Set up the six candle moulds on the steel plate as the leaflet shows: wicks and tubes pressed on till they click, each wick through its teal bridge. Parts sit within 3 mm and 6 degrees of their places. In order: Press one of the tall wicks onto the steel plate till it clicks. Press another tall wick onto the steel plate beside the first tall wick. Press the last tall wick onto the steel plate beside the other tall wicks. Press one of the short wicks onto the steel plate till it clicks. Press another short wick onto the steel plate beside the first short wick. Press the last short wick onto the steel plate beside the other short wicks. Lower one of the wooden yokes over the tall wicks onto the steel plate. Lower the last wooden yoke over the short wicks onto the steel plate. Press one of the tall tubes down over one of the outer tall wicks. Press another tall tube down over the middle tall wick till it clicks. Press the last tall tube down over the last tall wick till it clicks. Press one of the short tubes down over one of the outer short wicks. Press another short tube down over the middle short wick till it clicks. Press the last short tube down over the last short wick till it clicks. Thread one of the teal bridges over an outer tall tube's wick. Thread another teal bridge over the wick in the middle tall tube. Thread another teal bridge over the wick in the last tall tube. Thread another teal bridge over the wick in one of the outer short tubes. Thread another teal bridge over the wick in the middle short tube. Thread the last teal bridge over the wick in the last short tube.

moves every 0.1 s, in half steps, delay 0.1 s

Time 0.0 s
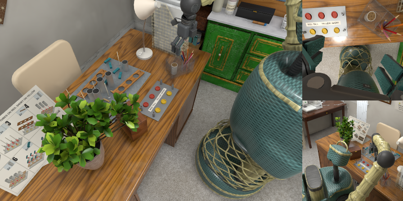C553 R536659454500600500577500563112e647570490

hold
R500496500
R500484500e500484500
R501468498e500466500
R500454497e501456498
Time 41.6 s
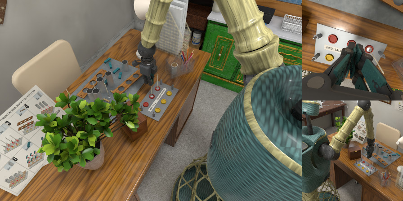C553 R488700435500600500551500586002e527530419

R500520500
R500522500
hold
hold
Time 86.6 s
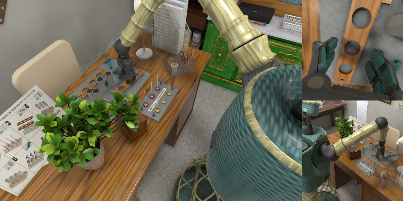C553 R454717461500600500421500561072e530566461

hold
hold
R500506497
R500518497
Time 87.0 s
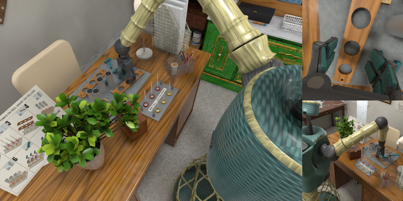C553 R454717461500600500421500561072e530566461

R500532497
R501538498500498500500
R503532500
R500522500
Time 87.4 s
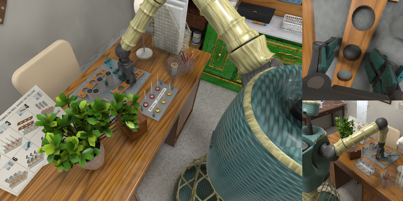C553 R454725461500600500420500561072e527570461

R500510500
R500502497
hold
R500498497500500500460
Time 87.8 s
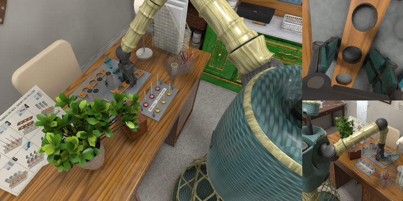C553 R454727461500600500420500561072e525572461

R500500500500500500460
R500500500500500500460
R500500500500500500490
R500500500500500500490
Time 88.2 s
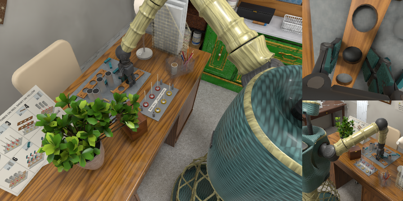C553 R454727461500600500420500561056e525572461

R500500500500500500490
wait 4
R501484498
R504466498
R516442487
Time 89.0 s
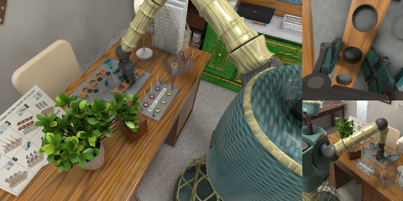C553 R454726461500600500421500561056e526571461

R531424474501498498500e540438488
R545420462502496497500e548428482
R555426457501496498500
R561432452501494498500
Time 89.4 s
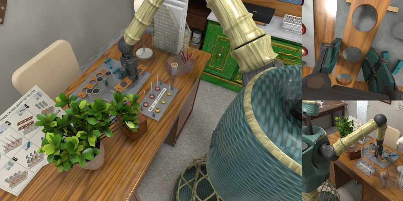C553 R462709455500600501419499559056e534559459

R565434450502494497500
R570436448502494497500
R571440446500494497500
R572448445500494497500e556444475
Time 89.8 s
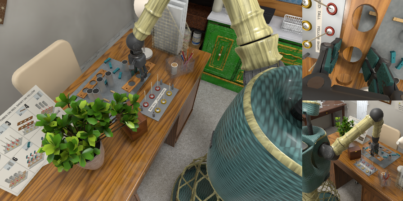C553 R476695444500600503417498555056e545542451

R570460448501494496500e545452472
R559484455502494497500e522466472
R543514465e493484477
R523552480e450508483
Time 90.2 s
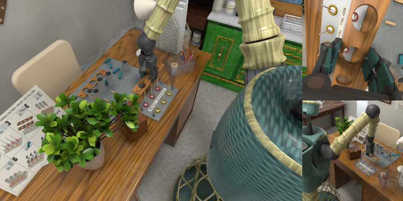C553 R490689434501600504415499552056e554532445

R508580493
R501588498
R501578498
R501554498
